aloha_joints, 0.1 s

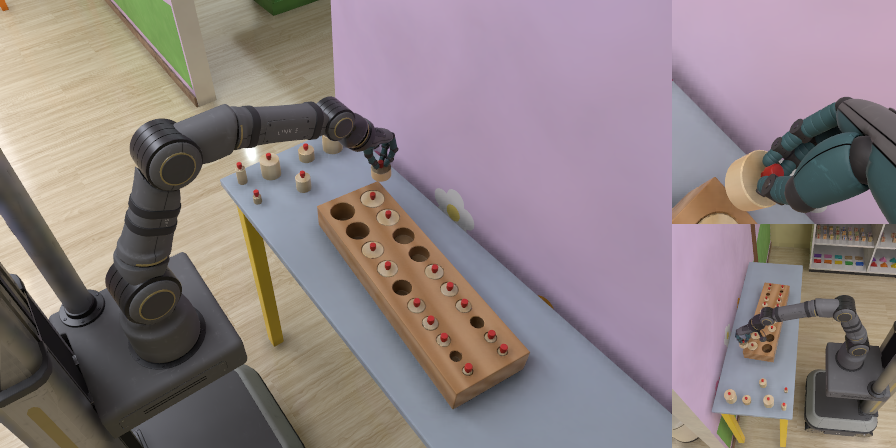R joints -5 18 -4 92 2 28 -1, 596 31 136, 9 0 -100, 100 3 9, 6, tips 13 30 105, 20 49 105, 5 49 105. Torso joints 369. Base. Camera 38 -693 939, 35 58 -74, 83 -55 -4
[-0.093, 0.308, -0.068, 1.612, 0.027, 0.492, -0.015, 0.08, 0.013, 0.030, 0.105, 0.020, 0.049, 0.105, 0.005, 0.049, 0.105, 0.369, 0.000, 0.000, 0.000]

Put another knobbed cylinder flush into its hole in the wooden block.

[0.058, 0.204, -0.070, 1.749, 0.135, 0.428, -0.165, 0.00, 0.014, 0.034, 0.103, 0.020, 0.047, 0.105, 0.005, 0.047, 0.105, 0.369, 0.000, 0.000, 0.000]
